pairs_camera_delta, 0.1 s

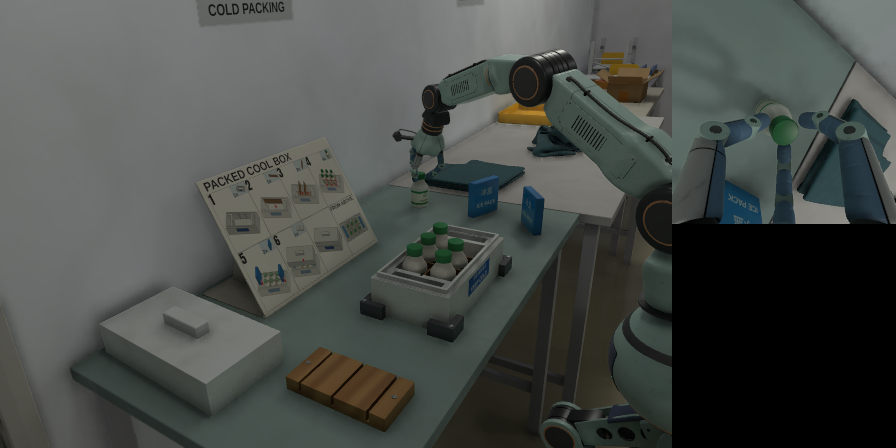R 249 -150 1551, -11 73 67, 58 -50 64, 38, tips 0 -27 146, 24 14 147, -23 14 147. Base. Camera 566, -6 -92 -38

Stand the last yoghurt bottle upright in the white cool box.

position x=+0 y=+3 z=+1 rotation rx=+0.0 ry=+0.0 rz=+0.0 grip=+2 thumb thumb_x=+0 thumb_y=+0 thumb_z=+0 index index_x=+0 index_y=+0 index_z=+0 middle middle_x=-1 middle_y=+1 middle_z=+0
